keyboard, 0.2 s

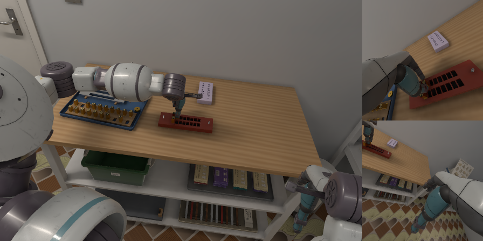R 355 594 328, 0 100 0, 43 0 90, 119, tips 21 -13 152, 30 130 154, 6 130 155. L 31 774 866, 0 100 -1, -1 -1 -100, 7, tips 22 -38 153, 24 -77 155, 9 -54 86. Base. Camera 831, 4 69 72, 100 -6 0

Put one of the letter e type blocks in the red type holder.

L> a3 r13 x1 middle 0 0 3
